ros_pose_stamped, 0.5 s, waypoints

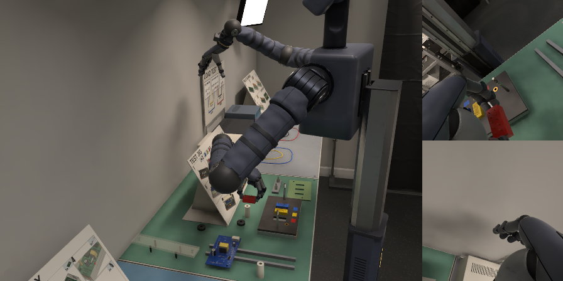R 611 -148 510, 0 0 -100, 100 0 0, 96, tips 15 -12 123, 21 106 124, 4 106 125, -13 107 122, -28 104 102. L 274 162 139, 0 1 -100, 97 25 1, 42, tips 15 -17 124, 24 -74 125, 6 -74 125, -10 -42 56, -22 -42 51. Base. Camera -250 1221 822, 50 -78 -36, -85 -53 -5
right_pose: {position: {x: 0.6112, y: -0.1480, z: 0.5105}, orientation: {x: -0.707, y: -0.707, z: 0.001, w: 0.000}}
right_gripper: {position: 0.0960}
right_thumb: {thumb_x: 0.0150, thumb_y: -0.0120, thumb_z: 0.1231}
right_index: {index_x: 0.0211, index_y: 0.1056, index_z: 0.1242}
right_middle: {middle_x: 0.0040, middle_y: 0.1062, middle_z: 0.1253}
right_ring: {ring_x: -0.0125, ring_y: 0.1067, ring_z: 0.1216}
right_little: {little_x: -0.0281, little_y: 0.1044, little_z: 0.1022}
left_pose: {position: {x: 0.2740, y: 0.1622, z: 0.1391}, orientation: {x: 0.614, y: 0.789, z: 0.004, w: 0.000}}
left_gripper: {position: 0.0419}
left_thumb: {thumb_x: 0.0154, thumb_y: -0.0174, thumb_z: 0.1244}
left_index: {index_x: 0.0238, index_y: -0.0743, index_z: 0.1253}
left_middle: {middle_x: 0.0063, middle_y: -0.0745, middle_z: 0.1251}
left_ring: {ring_x: -0.0103, ring_y: -0.0422, ring_z: 0.0561}
left_little: {little_x: -0.0220, little_y: -0.0418, little_z: 0.0510}
base: {forward: 0.0000, left: 0.0000, turn_left: 0.000}

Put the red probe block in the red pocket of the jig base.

right_pose: {position: {x: 0.6113, y: -0.1477, z: 0.5098}, orientation: {x: -0.707, y: -0.707, z: 0.000, w: 0.000}}
right_thumb: {thumb_x: 0.0149, thumb_y: -0.0119, thumb_z: 0.1231}
left_pose: {position: {x: 0.1910, y: 0.0873, z: 0.0991}, orientation: {x: 0.613, y: 0.790, z: 0.000, w: 0.000}}
left_gripper: {position: 0.0271}
left_thumb: {thumb_x: 0.0182, thumb_y: -0.0497, thumb_z: 0.1152}
left_index: {index_x: 0.0222, index_y: -0.0569, index_z: 0.1214}
left_middle: {middle_x: 0.0053, middle_y: -0.0582, middle_z: 0.1202}
left_ring: {ring_x: -0.0105, ring_y: -0.0424, ring_z: 0.0560}
left_little: {little_x: -0.0216, little_y: -0.0419, little_z: 0.0509}
base: {forward: -0.0011, left: 0.0000, turn_left: 0.000}
